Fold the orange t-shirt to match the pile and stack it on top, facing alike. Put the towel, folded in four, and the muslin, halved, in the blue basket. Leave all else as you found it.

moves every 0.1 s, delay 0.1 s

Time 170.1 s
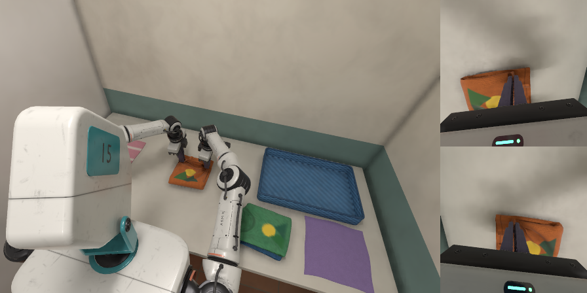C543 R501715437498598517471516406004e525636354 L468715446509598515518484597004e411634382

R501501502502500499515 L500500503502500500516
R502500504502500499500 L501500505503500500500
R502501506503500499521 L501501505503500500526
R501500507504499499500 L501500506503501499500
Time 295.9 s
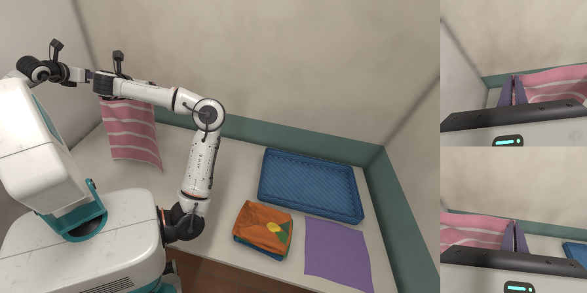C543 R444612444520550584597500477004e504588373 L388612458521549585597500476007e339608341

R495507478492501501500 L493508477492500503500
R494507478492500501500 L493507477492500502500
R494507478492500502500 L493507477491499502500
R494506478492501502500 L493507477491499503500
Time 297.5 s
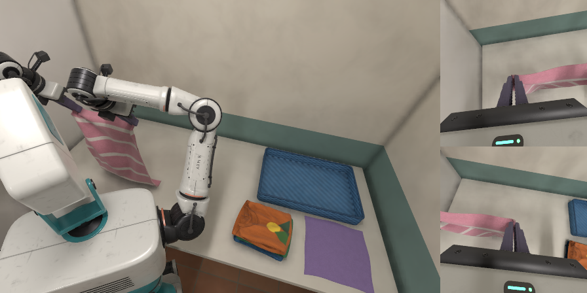C543 R435628405512585551597500477004e500586371 L378628419513585551597500476007e331603328

R494515478492500502500 L493515477491500503500
R494515478492500502500 L493516477491500503500
R494516477492500501500 L493517476491500503500
R494518477492500502500 L493518476491500503500
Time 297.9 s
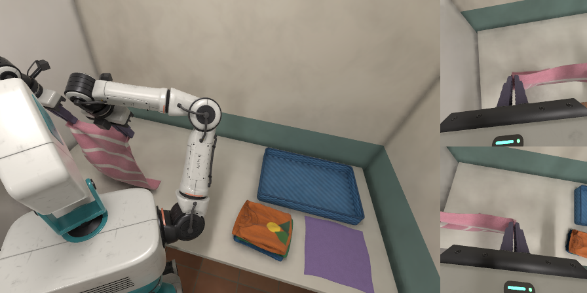C543 R432634395509591540597500476004e499587373 L376634410510591540597500476007e329604326

R494519477492500502500 L492519476492500502500
R495519477492500502500 L493520476492500502500
R494519477492500502500e499501502 L493520476492500503500
R495520479492501501500 L493520478492500503500
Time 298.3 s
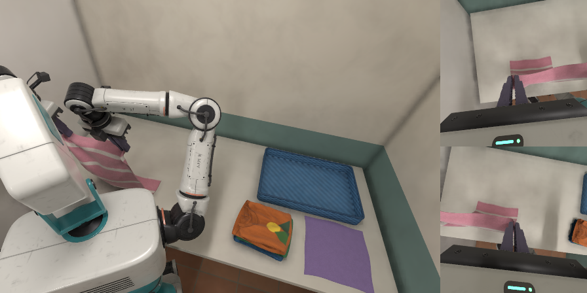C543 R430642385507595530597500477004e499588374 L373642399508595529597499476007e325606324

R495520481493500501500 L494520479492500502500
R495521482493500502500 L494521480493500502500
R495521482493500502500 L494522481493500502500
R496522482493500501500 L495523481493500502500
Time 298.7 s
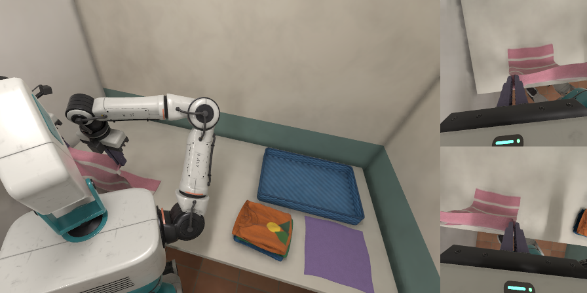C543 R428651376505598520597500476004e498590377 L371651391505598520597500476007e322609322

R496523483494500501500 L494523482493500502500e494504496
R496522485494500501500 L494522484494500503500
R497520487494500501500 L496520485494501502500
R497516490495500501500 L497517488495501501500
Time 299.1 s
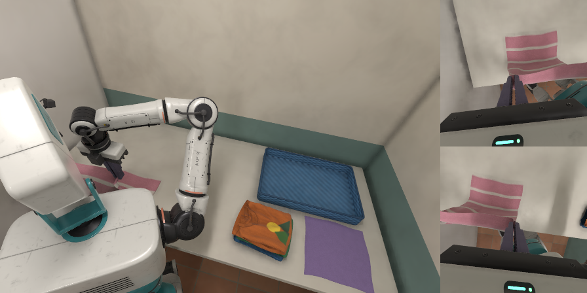C543 R426661369503599511597500477004e497592380 L369660384503599511597500477007e319611321

R498512492497500501500 L497512491497500501500
L498506495498500501500
R500502499 L499502498499500501500
hold
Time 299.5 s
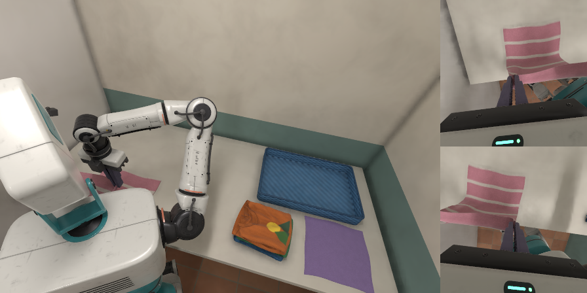C543 R425665366502600507597500477004e497593381 L369665381502600507597499476007e318612321

hold
hold
hold
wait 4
R501505501 L500505502501500500500
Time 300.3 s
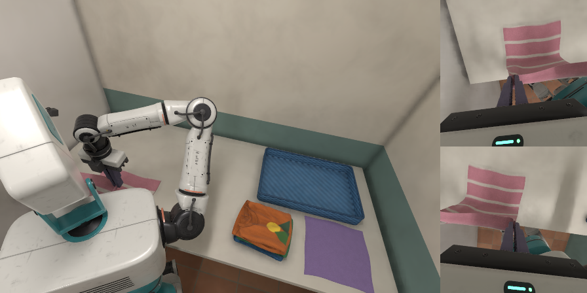C543 R425665366502600507597500477004e497593381 L369665381502600507597500476007e319612321

R502511504501500499500 L501511504
R502515506502500499500 L501515506502500500500
R502518507503500499500 L501518508503500499500
R503520508504501499500 L502520508504500499500
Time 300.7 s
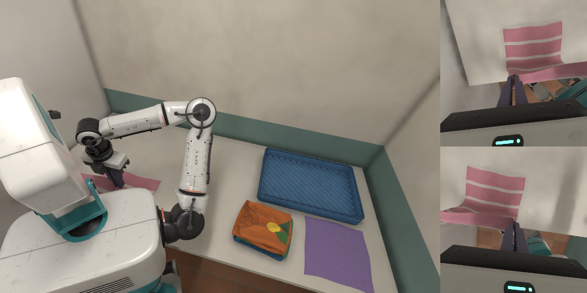C543 R426670368502600510597500477004e496594382 L369670383502600509597500476007e317614321

R503520510504501499500 L502521510504500499500
R504520513504500498500 L503520513504500499500
R505521516504500498500 L504520517505500499500
R507521520505500498500 L506520520505500499500e502505507
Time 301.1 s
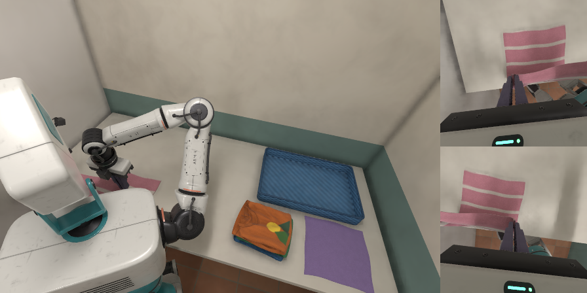C543 R427678373504599516597500476004e495596384 L370679388504599515597499477007e316618323

R508521523505500499500e501504504 L507521523505500499500
R508521525504500499500e501505505 L507521525505500499500
R507522524504500499500 L506522525505500499500
R507522524503500499500 L506522524
